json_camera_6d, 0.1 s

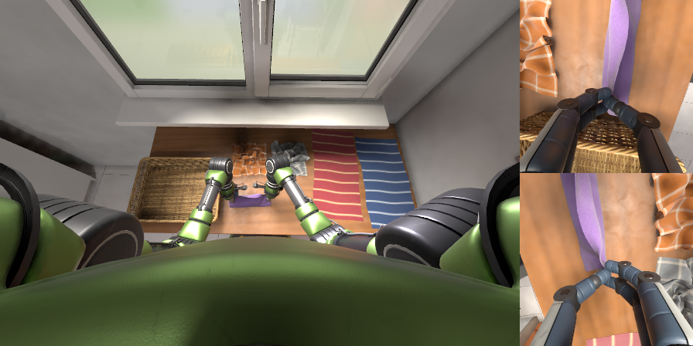R 39 99 957, -12 28 95, 5 -96 29, 0, tips 0 -2 144, 12 6 146, -12 0 145. L -125 105 958, 12 28 95, 0 96 -29, 0, tips 0 5 146, 12 -2 147, -12 -3 146. Base. Head 0 69. Camera 1027, 0 -36 -93
{"right": {"position": [0.039, 0.099, 0.957], "rotation": [-0.991, -0.083, -0.101, 0.051, -0.956, 0.288], "gripper": 0.000, "thumb": [0.000, -0.002, 0.144], "index": [0.012, 0.006, 0.146], "middle": [-0.012, 0.000, 0.145]}, "left": {"position": [-0.125, 0.105, 0.958], "rotation": [0.993, -0.039, -0.115, 0.004, 0.958, -0.287], "gripper": 0.000, "thumb": [0.000, 0.005, 0.146], "index": [0.012, -0.002, 0.147], "middle": [-0.012, -0.003, 0.146]}, "base": [0.000, 0.000, 0.000], "head": [-0.001, 1.200]}

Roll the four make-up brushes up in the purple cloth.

{"right": {"position": [0.040, 0.091, 0.962], "rotation": [-0.995, -0.071, -0.067, 0.048, -0.954, 0.296], "gripper": 0.000, "thumb": [0.000, 0.016, 0.134], "index": [0.012, -0.011, 0.138], "middle": [-0.012, -0.013, 0.138]}, "left": {"position": [-0.130, 0.098, 0.963], "rotation": [0.996, -0.019, -0.085, -0.007, 0.955, -0.296], "gripper": 0.001, "thumb": [0.000, -0.018, 0.132], "index": [0.012, 0.015, 0.138], "middle": [-0.012, 0.013, 0.138]}, "base": [0.000, 0.000, 0.000], "head": [-0.001, 1.199]}
